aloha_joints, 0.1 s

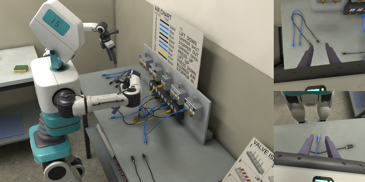R joints 90 11 -98 80 -59 86 -100, 360 20 916, -48 12 -87, 25 97 0, 44. L joints 138 63 -123 106 -79 84 46, 479 351 1079, 27 4 -96, 14 -99 0, 45. Torso joints 361. Base. Camera -124 -1472 2010, 34 78 -52, 92 -39 1
[2.412, 1.099, -2.155, 1.854, -1.383, 1.459, 0.804, 0.36, 1.568, 0.193, -1.715, 1.392, -1.027, 1.508, -1.745, 0.35, 0.361, 0.000, 0.000, 0.000]

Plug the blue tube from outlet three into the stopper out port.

[2.414, 1.097, -2.154, 1.851, -1.380, 1.463, 0.802, 0.36, 1.578, 0.189, -1.744, 1.386, -1.010, 1.489, -1.761, 0.18, 0.360, 0.000, 0.000, 0.000]
